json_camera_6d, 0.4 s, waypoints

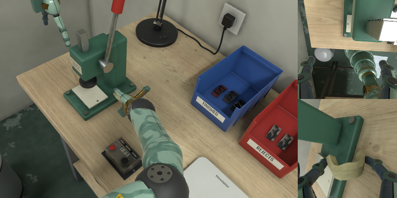R -76 -4 783, -34 -21 92, 64 67 39, 48, tips 0 -31 96, 0 27 97. L -218 -158 623, -9 62 78, 67 61 -41, 83, tips 0 50 96, 0 -49 97. Camera 664, 9 -62 -78
{"right": {"position": [-0.076, -0.004, 0.783], "rotation": [0.694, -0.714, 0.095, 0.636, 0.669, 0.385], "gripper": 0.048, "thumb": [0.000, -0.031, 0.096], "index": [0.000, 0.027, 0.097]}, "left": {"position": [-0.218, -0.158, 0.623], "rotation": [0.733, -0.489, 0.472, 0.674, 0.615, -0.410], "gripper": 0.083, "thumb": [0.000, 0.050, 0.096], "index": [0.000, -0.049, 0.097]}}

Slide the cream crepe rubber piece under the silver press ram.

{"right": {"position": [-0.085, 0.001, 0.775], "rotation": [0.515, -0.854, -0.073, 0.756, 0.412, 0.509], "gripper": 0.033, "thumb": [0.000, -0.028, 0.096], "index": [0.000, 0.021, 0.096]}, "left": {"position": [-0.219, -0.158, 0.623], "rotation": [0.734, -0.490, 0.471, 0.674, 0.615, -0.409], "gripper": 0.083, "thumb": [0.000, 0.050, 0.096], "index": [0.000, -0.049, 0.097]}}
